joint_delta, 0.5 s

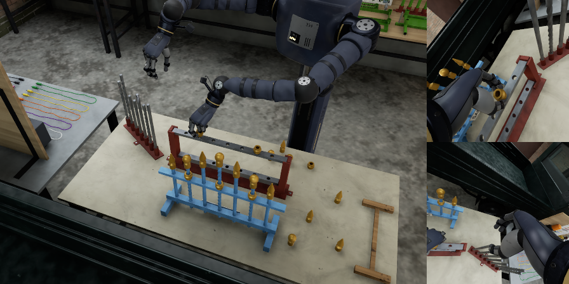R joints 97 46 -79 84 -110 77 -141, 661 -261 492, 0 0 -100, 100 0 0, 40, tips 15 20 125, 24 74 126, 6 74 125, -10 40 66, -21 39 59. L joints 75 -2 -95 67 42 -65 71, 604 -126 233, 0 0 -100, -98 19 0, 25, tips 15 -27 124, 24 -65 126, 7 -67 125, -10 -42 56, -22 -42 51. Torso joints 850. Base. Camera 1343 652 1252, -51 -48 -71, -68 73 -1

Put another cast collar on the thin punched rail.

R500500500500500500500501t500500500i500500500m500500500r500500500l500500500 L489495496486492511500485t503487497i499507498m499506498r500500500l501501501 B500500500
